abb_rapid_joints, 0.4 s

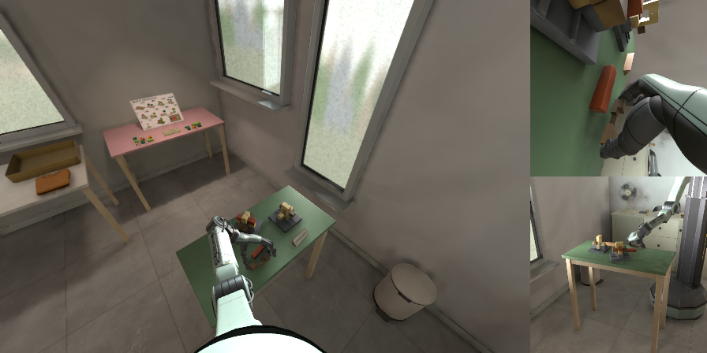R joints -18 31 49 -46 -109 63, 557 -2 800, -60 -31 -74, 44 -90 1, 106, tips 19 0 149, 27 116 150, 6 133 147, -17 127 143. Torso joints 693. Base. Head -4 40. Camera 115 -5 1683, 76 -5 -64, -6 -100 0
MoveAbsJ [-17.5,31.2,48.6,-46.3,-108.8,62.9], vmax, fine, tool0;
g_MoveTo 105.9;
Set_thumb [19.2,-0.2,149.0];
Set_index [27.1,116.3,149.6];
Set_middle [6.0,133.5,147.0];
Set_ring [-17.4,127.3,142.6];
Set_torso [692.7];
Set_base [0.0,0.0,0.0];
Set_head [-3.6,40.0];

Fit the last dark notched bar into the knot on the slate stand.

MoveAbsJ [-17.5,24.4,70.9,-42.2,-111.5,46.9], vmax, fine, tool0;
g_MoveTo 90.9;
Set_thumb [20.0,11.3,149.9];
Set_index [27.3,104.6,151.1];
Set_middle [6.0,133.7,146.9];
Set_ring [-17.3,127.5,142.5];
Set_base [0.1,0.0,0.0];
Set_head [-3.6,40.2];
